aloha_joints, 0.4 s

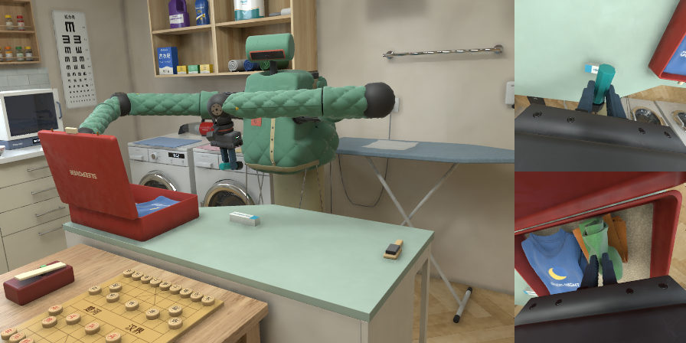R joints 98 53 -106 94 106 -71 36, 833 -319 923, 0 25 -97, 1 -97 -25, 9. L joints 101 50 -95 118 104 -93 62, 650 189 1031, -14 1 -99, -9 -100 0, 21. Torso joints 623. Base. Camera 1809 1148 1375, -78 -57 -24, -58 81 -5
[1.767, 0.874, -1.664, 2.052, 1.822, -1.622, 1.088, 0.19, 1.717, 0.932, -1.852, 1.641, 1.844, -1.237, 0.635, 0.08, 0.623, 0.000, 0.000, 0.000]

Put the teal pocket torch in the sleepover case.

[1.769, 0.802, -1.669, 2.021, 1.850, -1.605, 1.178, 0.13, 1.680, 0.967, -1.862, 1.611, 1.875, -1.193, 0.550, 0.05, 0.623, 0.000, 0.000, 0.000]
